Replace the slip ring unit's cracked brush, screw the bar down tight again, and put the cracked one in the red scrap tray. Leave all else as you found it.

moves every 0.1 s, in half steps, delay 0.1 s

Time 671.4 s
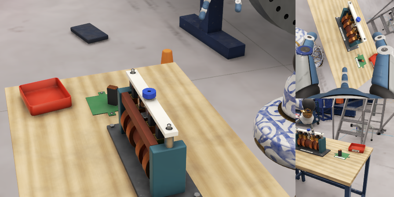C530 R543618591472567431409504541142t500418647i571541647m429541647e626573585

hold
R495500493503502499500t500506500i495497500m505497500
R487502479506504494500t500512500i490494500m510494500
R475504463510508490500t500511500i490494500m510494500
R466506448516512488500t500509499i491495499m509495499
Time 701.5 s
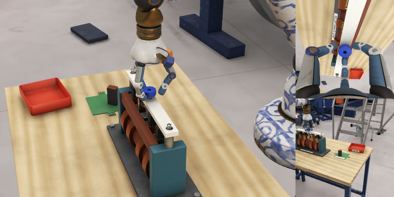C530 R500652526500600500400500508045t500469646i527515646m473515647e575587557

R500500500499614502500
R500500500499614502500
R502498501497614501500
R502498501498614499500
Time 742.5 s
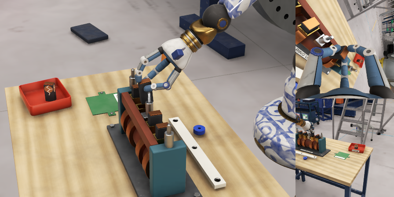C530 R496653538424560476445460573019t500480645i515508645m485508644e610572574

R499510497492494514500
R500510500
R499510502
R499510502
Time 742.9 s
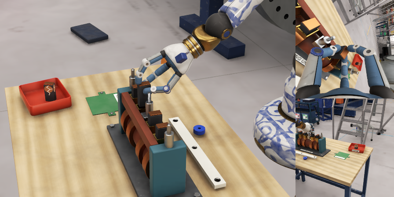C530 R496655537420553471446459573019t500480645i515508645m485508644e609573574

R500510500
R502510501
R500510500
R500510500
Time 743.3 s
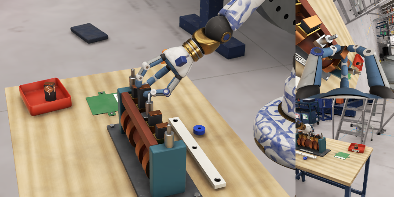C530 R496657538420553471446459573019t500480645i515508645m485508644e608573573

R500510500e496502486
R500510500t499509496m508491494
R501510498t499510496i497498499m510490494
R499510502t499512495i496497498m511489493
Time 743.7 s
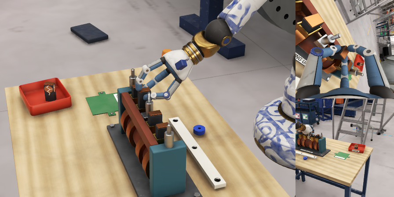C530 R496659537420553471446459573019t500480645i515508645m485507644e607573571

R500510500t499512494i495497497m511489492
R500510500t499512495i495497498
R500510500t499512494i496497498
R500510500
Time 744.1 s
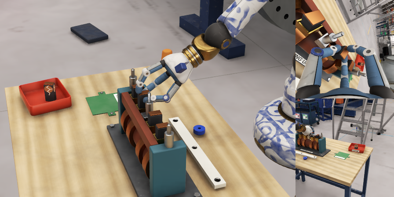C530 R496661538420553471446459573019t500480645i514508645m485507644e605573569

R500510500
R500510500
R500510500t499508497i501500500m507491495
R500510500t499508497
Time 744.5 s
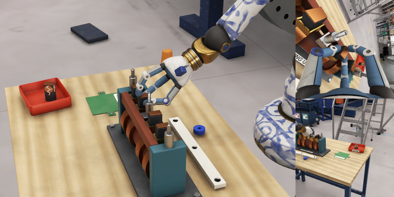C530 R496664537420553471446459573019t500481645i514508645m485508644e604574567

R500508500t499508497
R500500500t499509496i498498499m508490494
Rt499510496i496497499m509489494
Rt499510496
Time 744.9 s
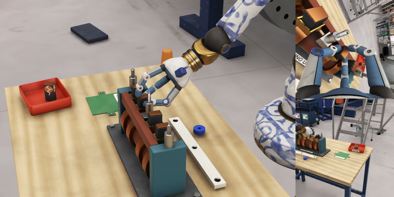C530 R496664537420553471446459573019t500481645i515508645m486508644e603574567

Rt499510496i497498499
Rt499510495
hold
Rt499509496m509491494
Rt500504499i499499500m504495498
Rt500499500i501500500m499500500
R500500500t500499500i501501500
Rt500498500i502501500m499501500
Rt500498500i502501500m498501500
Rt500496500i504502500m496501500
Rt500494501i507504501m493503501
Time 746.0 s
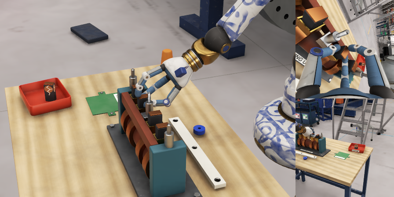C530 R496664537420553471446459573024t500478646i516509646m484510645e603574567

Ri507504501m494503501
Rm495503502
Rm497502501
Rt500499500
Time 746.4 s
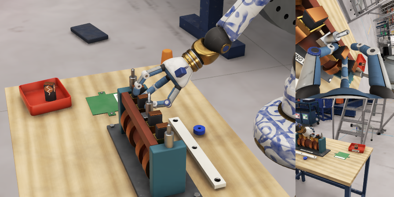C530 R496664537420553471446459573039t500472647i524514646m477513647e603574567

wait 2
R502498501
R505492503
R513484505
R521474508
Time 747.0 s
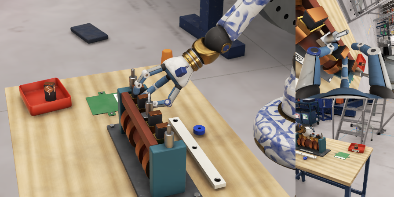C530 R496663538420553471446459573040t500472646i524514646m476514647e604574568

R529466510t500499500i501501500m499501500
R529466510505496496500t500493500i506504500m494504500
R525470505509488492500t500488500i511506500m489506500
R530478501514482487500t500486500i513507500m487507500
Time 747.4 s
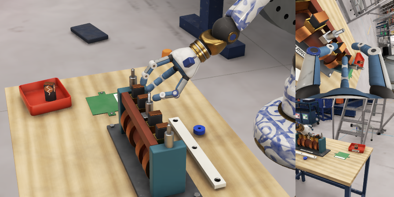C530 R502657539421554471445458572044t500470647i526515647m474515647e612572577

R537488500518480485500m491505500
R542500499522478482500
R544512495521476480500
R542522494521476480500
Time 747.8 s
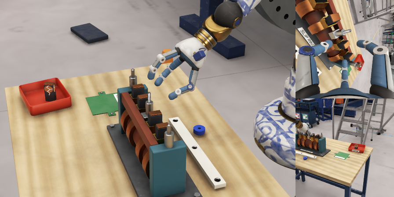C530 R509655539431565468431456558071t500456647i538522647m462522647e616573591

R541528493521476480500e482508531
R536532490520476481500e477506517
R533536491520476481500
R528538495521476480500
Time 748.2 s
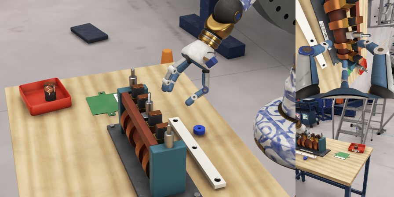C530 R518661538447578468417459538072t500456647i538522646m462522647e612575599

R526540494523476481500
R522542494523474481500
R517544494522476482500
R515546495520476481500
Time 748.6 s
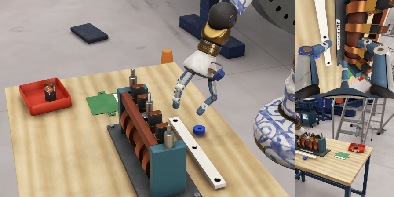C530 R525671537466590474406468513072t500456647i538522646m462522647e602576596

R513546494520476481500
R512548495521476480500
R509550496523476481500
R506550497522476482500
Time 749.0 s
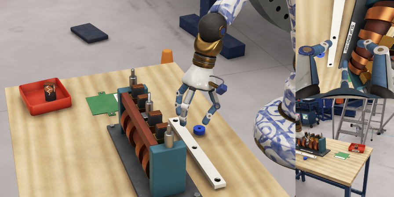C530 R528680536480596482402479495072t500456647i538522646m462522647e592578594

R505548496521478484500
R504542498518480485500
R501536498517482487500
R501528498512486491500
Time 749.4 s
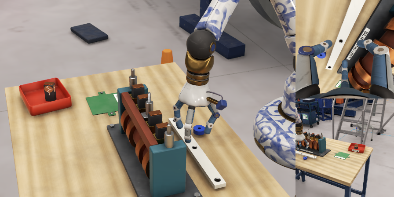C530 R529690536495600494403493477072t500456647i538522646m462522647e577585593

R501524498507492495500
R500514500
R500506500
R500500500500500500500
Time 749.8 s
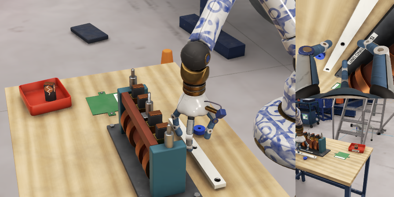C530 R529695536500600500405500470072t500456647i538522646m462522647e570589591

hold
R500500500
R500510500500498500500
R500522500
R498530499
